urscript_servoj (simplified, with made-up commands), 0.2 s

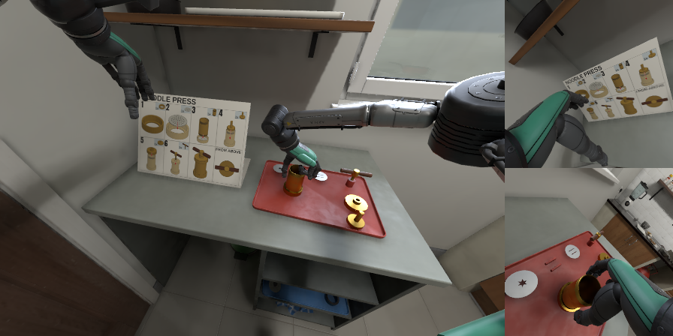R joints 118 35 -120 87 -94 102 -34, 544 -269 83, 1 1 -100, -17 -98 -1, 70, tips 15 4 124, 24 89 125, 6 90 126, -10 40 66, -22 39 60. L joints 103 35 -60 90 63 -98 46, 589 139 318, 0 0 -100, -100 0 0, 96, tips 15 12 123, 21 -106 124, 4 -106 125, -13 -107 122, -28 -104 102. Torso joints 211. Base. Camera 161 -19 451, 76 -18 -63, -21 -98 4
right: servoj([2.0516, 0.6141, -2.0939, 1.5102, -1.6389, 1.7852, -0.5951])
right: rq_move(68)
right: set_thumb([0.015, 0.004, 0.124])
right: set_index([0.024, 0.089, 0.125])
right: set_middle([0.006, 0.090, 0.126])
right: set_ring([-0.010, 0.040, 0.066])
right: set_little([-0.022, 0.039, 0.060])
left: servoj([1.8035, 0.6190, -1.0515, 1.5775, 1.1065, -1.7148, 0.8021])
left: rq_move(0)
left: set_thumb([0.015, 0.012, 0.123])
left: set_index([0.021, -0.106, 0.124])
left: set_middle([0.004, -0.106, 0.125])
left: set_ring([-0.013, -0.107, 0.122])
left: set_little([-0.028, -0.104, 0.102])
set_torso([0.211])
set_base([0.000, 0.000, 0.0000])

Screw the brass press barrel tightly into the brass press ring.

right: servoj([2.1410, 0.7282, -2.1609, 1.7457, -1.8395, 1.6041, -0.9078])
right: set_middle([0.006, 0.089, 0.126])
right: set_little([-0.021, 0.039, 0.060])
set_base([0.000, 0.000, -0.0002])
